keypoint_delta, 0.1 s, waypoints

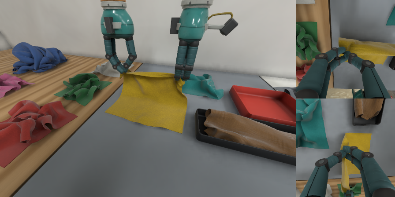R 97 134 281, 0 100 -1, -30 -1 -95, 0, tips 0 -7 146, 12 1 145, -12 5 147. L -81 134 335, 0 100 -1, 96 0 -28, 0, tips 0 4 146, 12 -8 148, -12 -2 145. Base. Head 0 38. Camera 248, 0 62 79, 100 0 0

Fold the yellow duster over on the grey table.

R508525526501499507499499498t500513494i500494497m500488494 L508524527499500503499500502t500486493i500514494m500507497 B500500500 E498500
